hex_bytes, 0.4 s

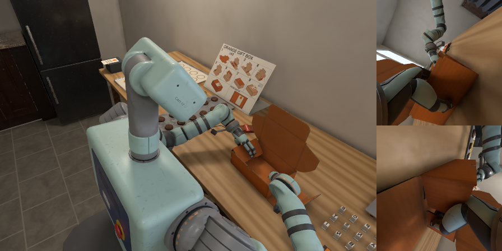R 371 731 590, 71 65 28, -44 10 89, 0, tips 13 27 103, 17 37 104, 4 37 102. L 255 718 744, 41 89 -21, -41 39 83, 48, tips 13 -12 105, 18 -75 106, 3 -72 105. Base. Camera 757, 0 61 79, 100 0 0

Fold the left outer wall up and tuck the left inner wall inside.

7FE7FA80680B7F27F5FFF8008008008008008008008008007E28558476546FE86B8BB8027BC7F580381E7F280382D7F7800800800
